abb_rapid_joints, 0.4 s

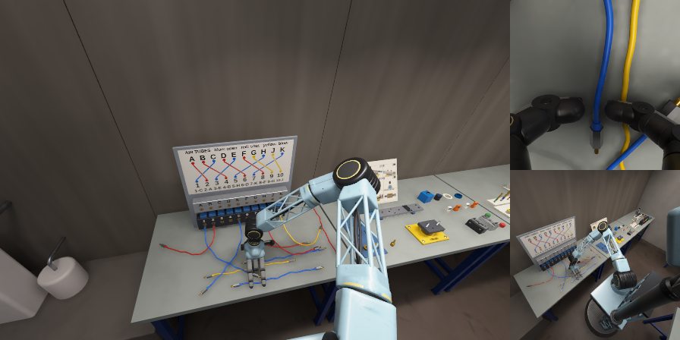R joints 31 74 51 116 -92 48 -99, 600 108 4, 1 0 -100, -100 1 -1, 19, tips 0 -23 158, 30 124 157, 0 20 159, -30 125 157. Torso joints 687. Base. Head -9 36. Camera 27 190 1005, 80 -12 -58, -15 -99 0
MoveAbsJ [30.9,73.8,50.6,116.2,-92.2,47.6,-98.7], vmax, fine, tool0;
g_MoveTo 19.1;
Set_thumb [0.0,-22.5,157.9];
Set_index [30.3,124.3,157.4];
Set_middle [0.0,19.9,159.5];
Set_ring [-30.3,125.0,156.6];
Set_torso [687.3];
Set_base [0.0,0.0,0.0];
Set_head [-8.6,35.6];

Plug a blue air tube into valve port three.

MoveAbsJ [31.0,74.0,50.5,116.1,-92.8,47.5,-98.4], vmax, fine, tool0;
g_MoveTo 13.1;
Set_thumb [0.0,-19.4,157.8];
Set_index [30.3,124.6,157.2];
Set_middle [0.0,15.6,160.1];
Set_ring [-30.3,124.9,156.7];
Set_head [-8.8,35.6];
